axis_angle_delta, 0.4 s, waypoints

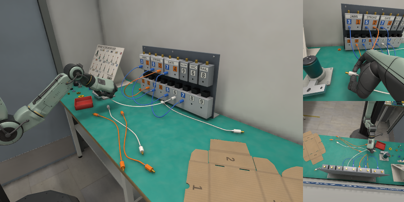R 503 304 814, 1 53 -85, 100 -2 0, 1, tips 22 41 128, 24 69 130, 8 54 76, -14 51 68. Base. Camera 547 -690 1194, 19 89 -41, 97 -23 -5

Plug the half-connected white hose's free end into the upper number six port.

position: 3.7 -8.3 3.1; rotation: -0.06 0.02 -1.00 11.7; gripper: 0.0; thumb: 0.1 0.8 -0.3; index: 0.1 -0.7 -0.3; middle: 0.0 0.0 0.0; ring: 0.0 0.0 -0.1
base: 0.0 0.0 0.0
